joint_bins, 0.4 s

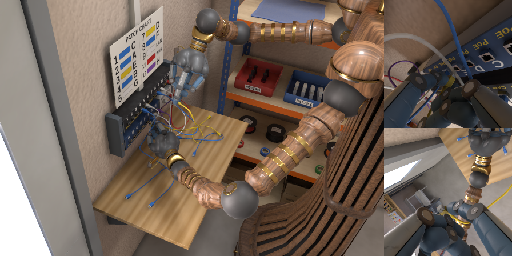R joints 2 75 -61 99 68 -90 -98, 615 283 504, 17 50 -85, -98 -3 -21, 0, tips 0 20 147, 11 1 180, 0 -24 109, -17 -1 183. L joints 62 66 -125 92 -115 -32 83, 771 153 212, 72 -69 3, 69 72 3, 0, tips 0 -21 146, 13 0 180, 0 25 104, -13 1 180. Torso joints 484. Base. Camera 266 1226 1254, 22 -72 -66, -94 -34 5

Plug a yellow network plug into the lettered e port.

128 128 128 128 128 128 128 0 128 128 128 128 128 128 128 128 128 128 128 128 130 124 131 129 131 132 122 0 128 128 128 128 128 128 128 128 128 128 128 128 128 128 128 128
